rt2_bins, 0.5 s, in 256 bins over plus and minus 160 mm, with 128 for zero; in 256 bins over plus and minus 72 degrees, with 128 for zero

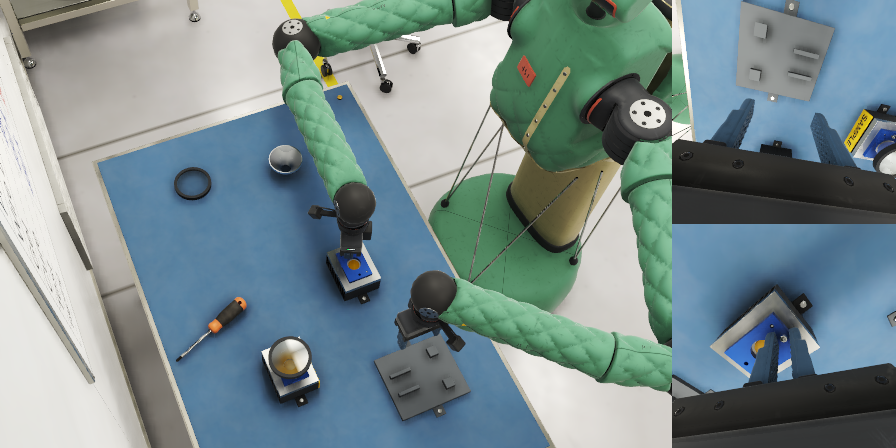R 712 97 77, 0 0 -100, -52 -86 0, 15. L 714 383 171, 0 0 -100, 100 -9 0, 67. Base. Camera 1253 829 1766, -28 -41 -87, -87 49 5

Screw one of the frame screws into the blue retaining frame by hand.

0 128 128 128 128 128 233 221 128 128 128 128 128 128 99 128 128 128
